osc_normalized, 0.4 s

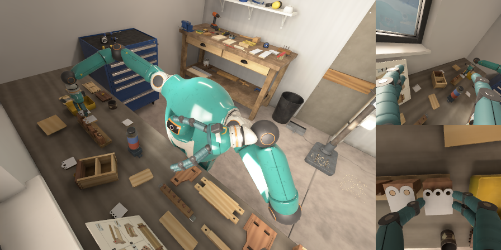R 374 -595 925, 0 0 -100, 1 -100 0, 51, tips 0 -34 145, 12 34 146, -12 34 146. L 352 185 1293, 61 -74 -29, -66 -68 33, 126, tips 0 75 145, 12 -74 147, -12 -74 147. Base. Camera 593 401 1673, -57 -44 -69, -67 73 9

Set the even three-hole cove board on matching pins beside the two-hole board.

[-0.005, 0.000, -0.008, 0.000, 0.000, 0.000, 0.43, 0.000, 0.000, 0.000, 0.000, 0.000, 0.000, 0.000, 0.000, 0.000, 0.000, 0.000, 0.000, 0.000, 0.000, 0.000, -1.00, 0.000, 0.000, 0.000, 0.000, 0.000, 0.000, 0.000, 0.000, 0.000, 0.000, 0.000, 0.000]
